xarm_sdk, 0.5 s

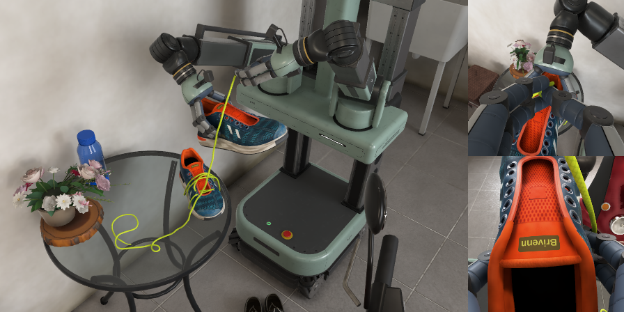R 614 59 1069, -6 76 -65, 100 10 1, 74, tips 0 -49 145, 12 43 147, -12 41 147. L 591 104 1222, 31 -80 -52, -93 -36 0, 0, tips 0 3 145, 12 -5 147, -12 -2 147. Camera 1319 698 1758, -58 -50 -64, -65 76 1
right.set_servo_cartesian([613.6, 59.4, 1069.3, 179.0, -49.5, 96.3])
right.set_gripper_position(496)
right.move_thumb(0.0, -49.0, 145.3)
right.move_index(11.5, 42.5, 146.7)
right.move_middle(-11.5, 40.7, 146.6)
left.set_servo_cartesian([591.2, 103.9, 1222.4, -179.9, -58.9, -69.3])
left.set_gripper_position(0)
left.move_thumb(0.0, 3.5, 145.0)
left.move_index(11.5, -4.6, 147.0)
left.move_middle(-11.5, -2.4, 147.0)

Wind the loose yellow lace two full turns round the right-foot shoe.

right.set_servo_cartesian([653.6, 79.2, 1063.8, 178.6, -50.2, 97.6])
right.set_gripper_position(395)
right.move_thumb(0.0, -22.3, 142.3)
right.move_index(11.5, 18.7, 143.2)
right.move_middle(-11.5, 19.8, 143.4)
left.set_servo_cartesian([509.1, 112.6, 1112.9, -180.0, -60.3, -76.0])
left.set_gripper_position(3)
left.move_thumb(0.0, -18.7, 132.0)
left.move_index(11.5, 14.4, 136.9)
left.move_middle(-11.5, 16.7, 137.0)
